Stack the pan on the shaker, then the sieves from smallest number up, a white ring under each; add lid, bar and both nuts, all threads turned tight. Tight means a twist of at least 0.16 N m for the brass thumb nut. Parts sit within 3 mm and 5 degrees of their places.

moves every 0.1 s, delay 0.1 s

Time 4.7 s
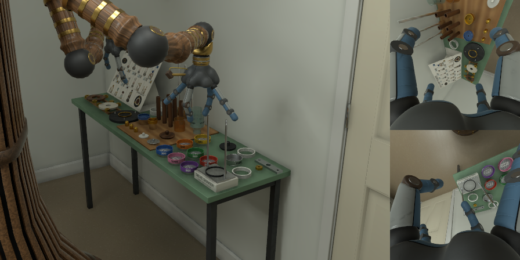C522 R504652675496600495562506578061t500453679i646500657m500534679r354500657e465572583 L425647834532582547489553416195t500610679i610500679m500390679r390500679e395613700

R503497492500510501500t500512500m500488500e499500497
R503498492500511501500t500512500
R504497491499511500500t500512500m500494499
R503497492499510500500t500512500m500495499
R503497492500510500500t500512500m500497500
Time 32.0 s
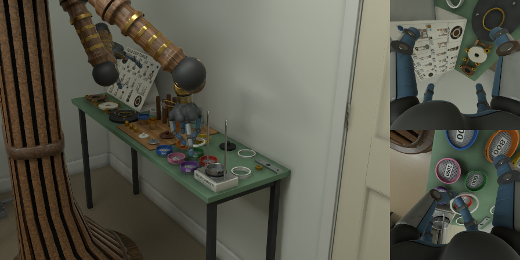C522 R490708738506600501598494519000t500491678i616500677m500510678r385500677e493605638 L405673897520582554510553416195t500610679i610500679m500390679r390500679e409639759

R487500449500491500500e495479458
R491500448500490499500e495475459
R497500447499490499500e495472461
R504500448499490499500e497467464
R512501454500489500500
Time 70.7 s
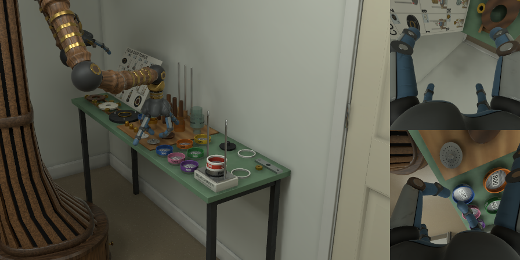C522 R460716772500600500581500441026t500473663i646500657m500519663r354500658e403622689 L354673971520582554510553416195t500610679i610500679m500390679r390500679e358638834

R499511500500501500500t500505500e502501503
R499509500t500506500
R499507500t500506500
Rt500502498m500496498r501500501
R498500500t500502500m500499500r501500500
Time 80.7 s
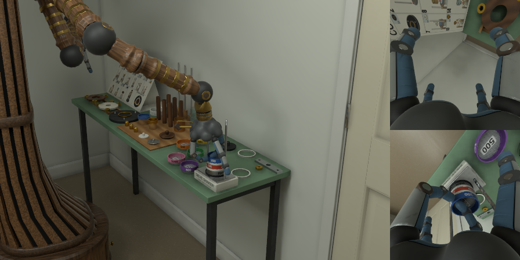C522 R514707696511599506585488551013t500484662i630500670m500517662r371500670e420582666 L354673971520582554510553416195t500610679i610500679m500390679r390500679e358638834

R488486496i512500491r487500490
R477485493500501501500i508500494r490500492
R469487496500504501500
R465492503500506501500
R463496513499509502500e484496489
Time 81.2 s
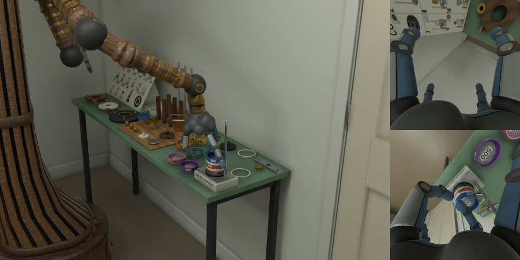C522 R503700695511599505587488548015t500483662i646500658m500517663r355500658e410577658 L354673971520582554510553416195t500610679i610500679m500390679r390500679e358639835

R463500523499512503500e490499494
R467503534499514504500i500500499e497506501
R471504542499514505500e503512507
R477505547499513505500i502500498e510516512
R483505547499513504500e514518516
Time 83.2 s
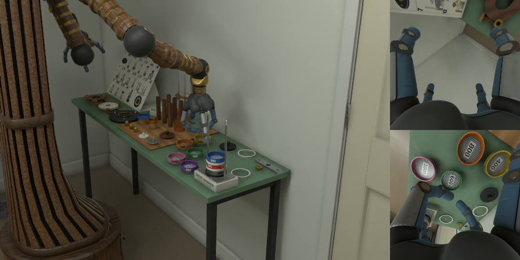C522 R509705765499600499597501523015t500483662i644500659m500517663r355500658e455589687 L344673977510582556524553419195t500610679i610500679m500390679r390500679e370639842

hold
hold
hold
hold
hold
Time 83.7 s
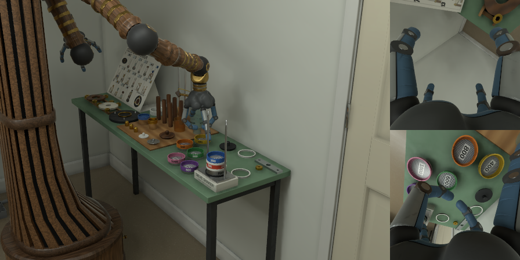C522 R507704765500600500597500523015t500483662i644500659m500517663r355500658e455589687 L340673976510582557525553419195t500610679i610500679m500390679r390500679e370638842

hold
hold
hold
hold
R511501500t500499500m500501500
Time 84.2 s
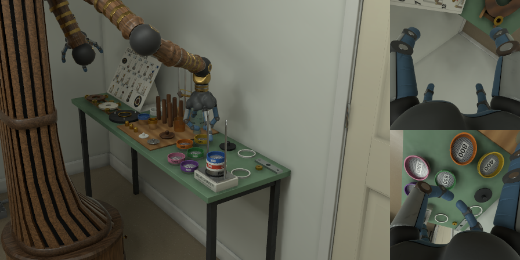C522 R508704765500600500597500523015t500483662i644500659m500517663r355500658e456589687 L341673976510582556525553419195t500610679i610500679m500390679r390500679e370638842

R526506500
R537509500
R543510499
R548510498e521503528 L499500500
R549512498e522504532
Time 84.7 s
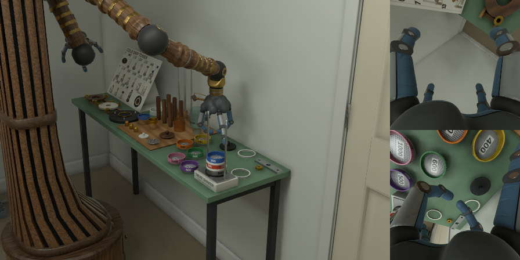C522 R529709765499600500597501523017t500482663i644500659m500518663r355500658e464591698 L342673976510582556525553419195t500610679i610500679m500390679r390500679e370638842

R546515499e520507535
R541518499e517510537
R531521499e512512535
R519524499e507514530
R509524499e503514524
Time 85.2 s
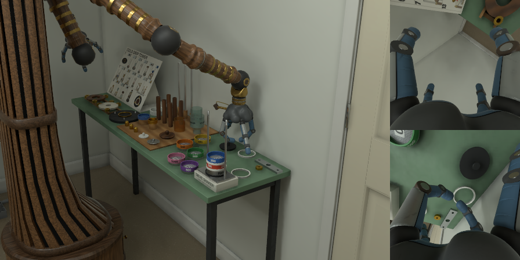C522 R549721764499600500597501523017t500482663i644500659m500518663r355500658e473596717 L342673976510582556525553419195t500610679i610500679m500390679r390500679e370639842

R503521500e501512519
R500512500e500507512
hold
hold
hold
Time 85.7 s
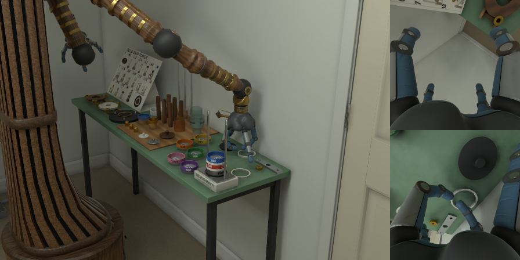C522 R550727763500600500597500523017t500482663i644500659m500518663r355500658e473599721 L341673976510582556525553419195t500610679i610500679m500390679r390500679e370639842

hold
R499505501
R499512501
R498514501
R499512500t500502500i502500498m500497500
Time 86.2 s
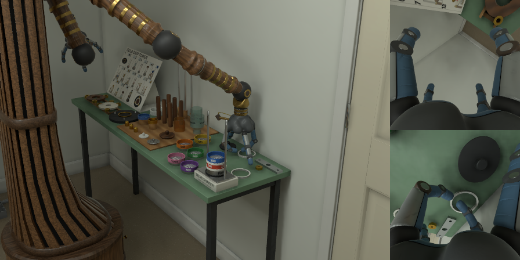C522 R550732764500600500597500523017t500482663i644500659m500518663r355500658e473602725 L342673976510582556525553419195t500610679i610500679m500390679r390500679e370639842

R498509500t500505500m500495500
R498506500m500495500
R499502499t500505500i502500498m500495500
Rt500504501m500496501
Rt500504501m500496501
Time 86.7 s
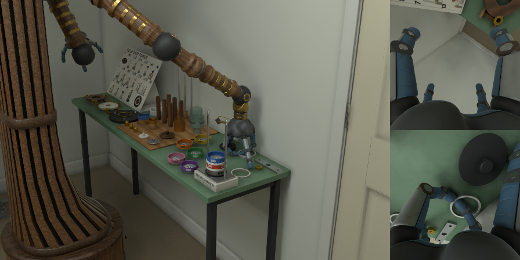C522 R550734764500600500597500523002t500489662i643500660m500511662r355500658e472604727 L341673976510582556525553419195t500610679i610500679m500390679r390500679e370638842

Rt500499500m499500500
Rt500501498i501500499m500497497r503500503
Rt500503497i497500503m500494495r508500506
Ri493500506m500493495
Ri491500507m500494496r508500506
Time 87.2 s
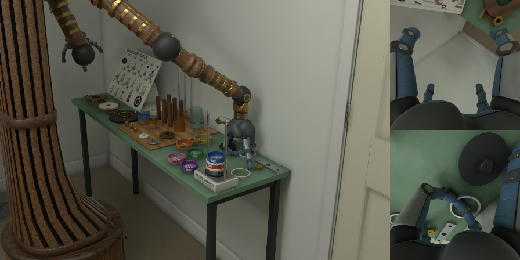C522 R550735764500600500597500523000t500490661i641500662m500510661r360500662e472604727 L342673976510582556525553419195t500610679i610500679m500390679r390500679e370638842

Ri491500507r508500506
Ri491500507
hold
Rt500504498i490500507r508500506
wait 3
Rt500504497i492500506m500493495
hold
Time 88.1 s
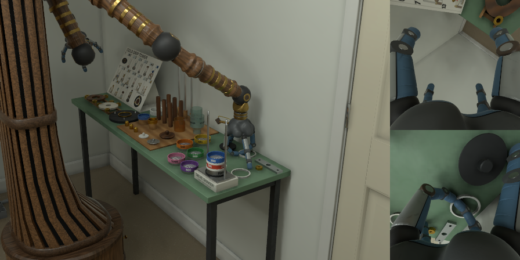C522 R550734764500600500597500523000t500491661i638500664m500510661r362500664e472604727 L341673976510582556525553419195t500610679i610500679m500390679r390500679e370638842

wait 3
R498500500
R498497500
R498494500i491500506r508500506
R499491500r508500505
R499488500i494500504r508500505
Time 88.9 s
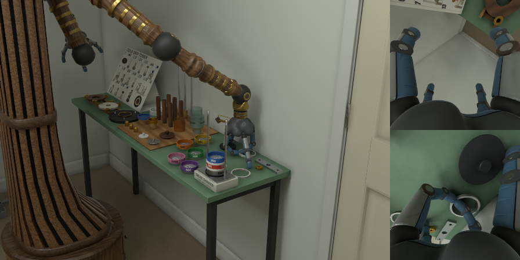C522 R550732764500600500597500523000t500491661i631500670m500510661r369500669e472603725 L342673976510582556525553419195t500610679i610500679m500390679r390500679e370639842

R498486500i493500504r508500505
R498487500r508500505e503492495
R499489500r508500504
Ri495500502r505500502
R499497500
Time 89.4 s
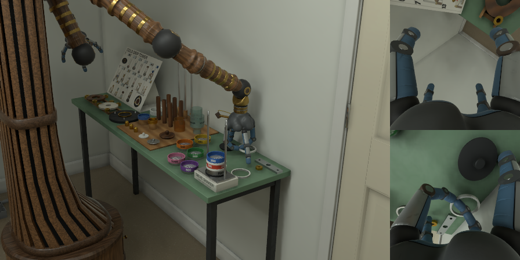C522 R550727764500600500597500523000t500491661i623500674m500510661r381500676e473599721 L341673976510582556525553419195t500610679i610500679m500390679r390500679e370638842

Ri495500502r504500501
Ri495500502
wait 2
R499486500
R499473498500499500500
R501463492501496499500
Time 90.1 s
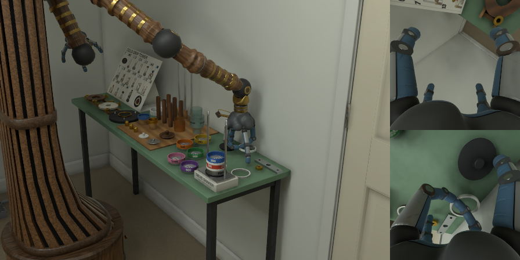C522 R550723764500600500597500523000t500491661i616500677m500510661r385500677e473597717 L342673976510582556525553419195t500610679i610500679m500390679r390500679e370638842

R503458487501493499500e502476475
R506454481501490499500e501472473
R507453477501488498500e498473472
R507453474501487497500e495474471
R508454473502486497500e493474472
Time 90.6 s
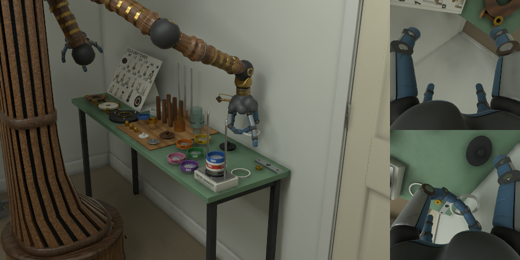C522 R553700754504600501592496540000t500491661i616500677m500510661r385500677e471582700 L342673976510582556525553419195t500610679i610500679m500390679r390500679e370638842

R509455472502485497500e492476474
R509456472502485497500e491477476
R508460474502487498500e491479480
R506464477502488498500e493482484
R505471482501491499500e496486490
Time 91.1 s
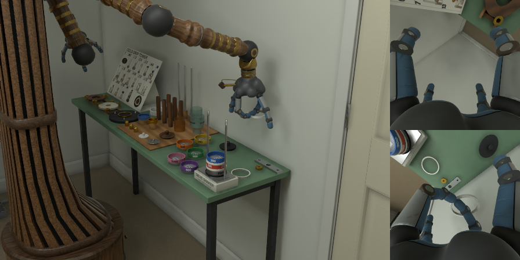C522 R558677739509599507577489563000t500491661i616500677m500510661r385500677e465569686 L341673976510582556525553419195t500610679i610500679m500390679r390500679e370638842

R503479487501493500500e499491495
R502489493
hold
R499499501
hold
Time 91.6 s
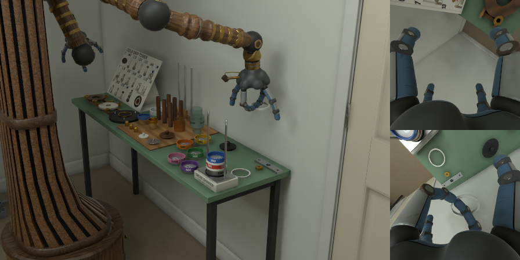C522 R560670734508599509571488569000t500491661i616500677m500510661r385500677e464567684 L342673976510582556525553419195t500610679i610500679m500390679r390500679e370639842

B500501499
R498498500 B494507490
B484518475
R495496500500500499500 B474529460
B469534453
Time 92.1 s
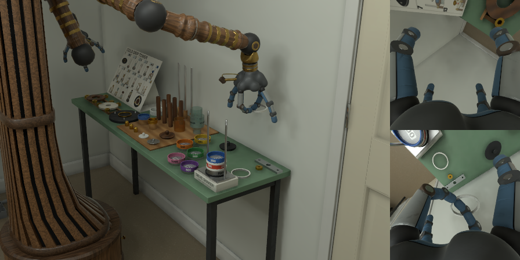C522 R551671725508599508575489565000t500491661i616500677m500510661r385500677e447566678 L346673978512582556521553418195t500610679i610500679m500390679r390500679e364639843

B470533455
R499499501 B476526465
B487514480
hold
hold
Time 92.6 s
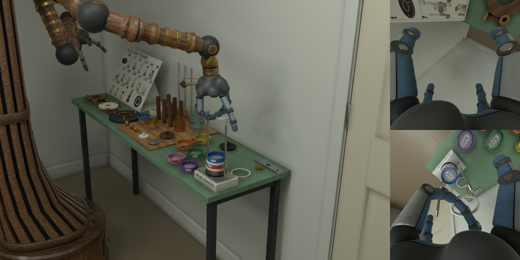C522 R519668704511599507582487555000t500491661i616500677m500510661r385500677e418567672 L347673981520582554511553416195t500610679i610500679m500390679r390500679e353639843

hold
hold
hold
hold
hold
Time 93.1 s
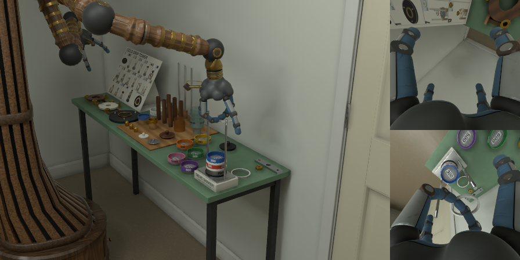C522 R522669703510599507582488555000t500491661i616500677m500510661r385500677e418566671 L349673980519582554510553416195t500610679i610500679m500390679r390500679e354639844

hold
hold
R500498499 L500500500
R497487496
R494477492
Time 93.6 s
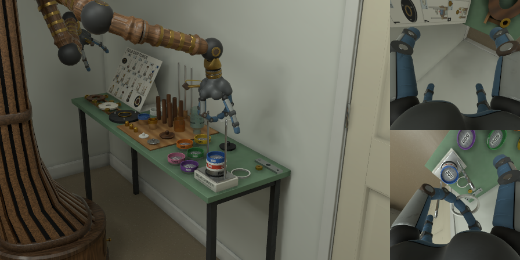C522 R522669703510599507582488555000t500491661i616500677m500510661r385500677e418566671 L350673980519582554510553416195t500610679i610500679m500390679r390500679e354639843

R489475489
R484479486
R478488485e483492487
R474497484e478495486
R474507484e479503489
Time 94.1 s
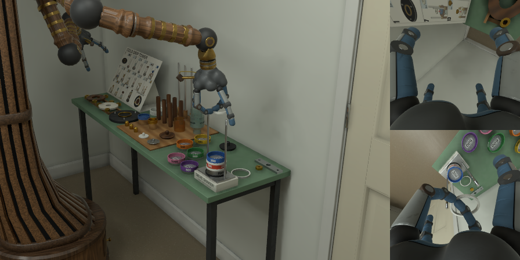C522 R514660696511599507582487555000t500491661i616500677m500510661r385500677e408560663 L349673980520582554510553416195t500610679i610500679m500390679r390500679e354639844

R476517486e483509493
R482528490e489516498
R488537493e495521503
R493544497e501526508
R498547499e507528512
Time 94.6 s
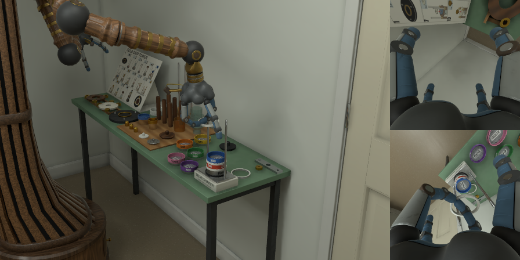C522 R504674690510599507582487555000t500491661i616500677m500510661r385500677e402569663 L349673980519582554510553416195t500610679i610500679m500390679r390500679e354639844

R503546503e513529516
R507541507e515526518
R511534510e519522520
R515526512
R516516512
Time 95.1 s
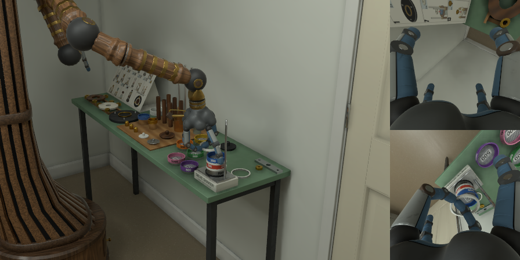C522 R509698693510599508582488555000t500491661i616500677m500510661r385500677e410582672 L349673980519582554510553416195t500610679i610500679m500390679r390500679e354639844

R514510511
R507504506
R501500503
Rm500494496
hold
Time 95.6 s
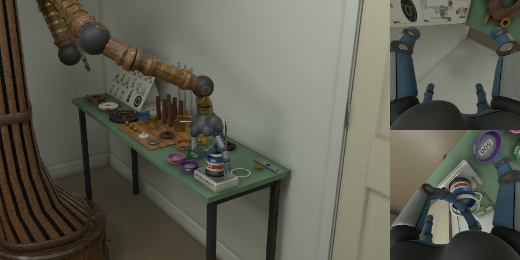C522 R514702696510599507582488555000t500491661i616500677m500510661r385500677e414585676 L349673980519582554510553416195t500610679i610500679m500390679r390500679e354639843

hold
hold
hold
R498502500
R498506500
R498506501
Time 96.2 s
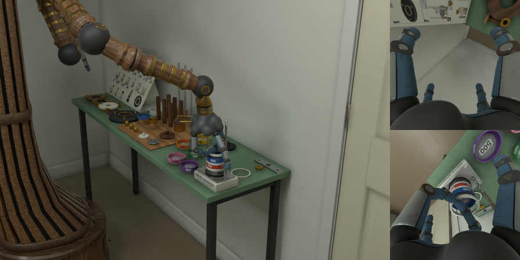C522 R514703696510599507582488555000t500491661i616500677m500510661r385500677e414586677 L349673980519582554510553416195t500610679i610500679m500390679r390500679e354639844

R499504501
R498502501499499500500
hold
R498499501500500500500
hold
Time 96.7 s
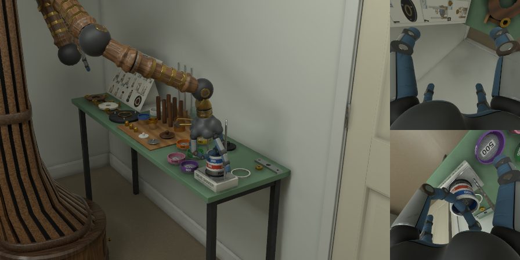C522 R513705696510599507582488556000t500491661i616500677m500510661r385500677e415587677 L349673980519582554510553416195t500610679i610500679m500390679r390500679e354639844

R499499500
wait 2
R499500501m500495497
Rt500501499m500498499
Rt500499500m500501500
Rt500498500
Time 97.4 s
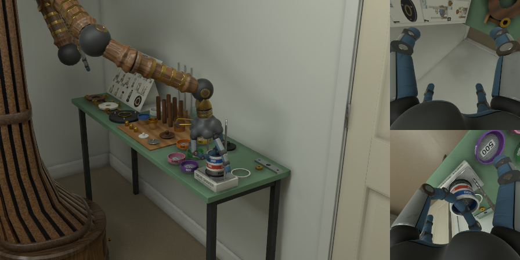C522 R514705696510599507582488556001t500490661i616500677m500510662r385500677e415587677 L349673980519582554510553416195t500610679i610500679m500390679r390500679e354639843

Rt500498500m500502500
Rt500497500m500503500
R499496500t500494500i509500496m500506500r491500496
R499491500t500494501i517500491m500506501r480500490
R498488500i517500490r482500490
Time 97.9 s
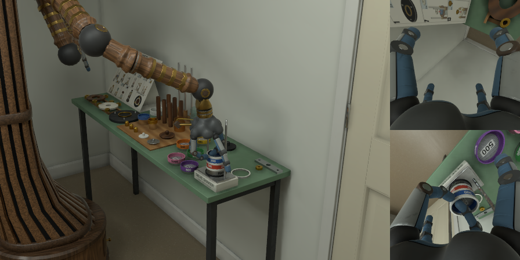C522 R514704696510599507582488556013t500483662i624500673m500516662r375500673e414586677 L349673980519582554510553416195t500610679i610500679m500390679r390500679e354639843

R496486500i516500489r484500489e500491495
R487486497500499500500i514500490r487500490
R475487494t500500501i511500492r490500492
R462490499500497500500
R455492507500495500500i502500498r497500497e469493479
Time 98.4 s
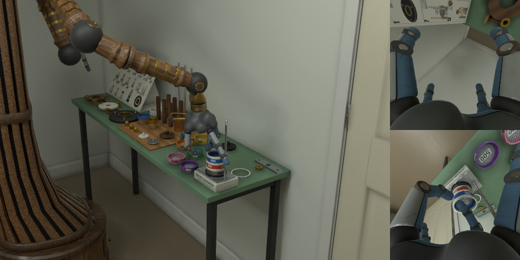C522 R504698695510599506581488558017t500482663i645500659m500518662r356500659e405582669 L349673980519582554510553416195t500610679i610500679m500390679r390500679e354639843

R452497518500493501500t500502499i500500499m500497499r500500501e474495484
R454500526500492502500t500501500i502500498m500499501r499500499e479497489
R459502534500491502500i504500496m500500501e487499494
R464504540499491502500i503500497r499500499e495502499
R471505546499490502500i505500496r496500496e504505504
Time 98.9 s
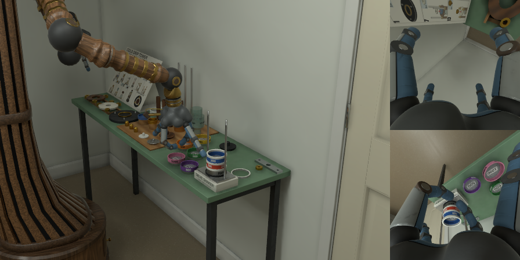C522 R481698711508599506571490570015t500483663i642500661m500517663r357500661e394580663 L349673980519582554510553416195t500610679i610500679m500390679r390500679e354639844

R477505549499489502500e513506508
R484505551499488502500e522507513
R492505553499488502500i503500497
R500505553498487502500
R508506553498487501500
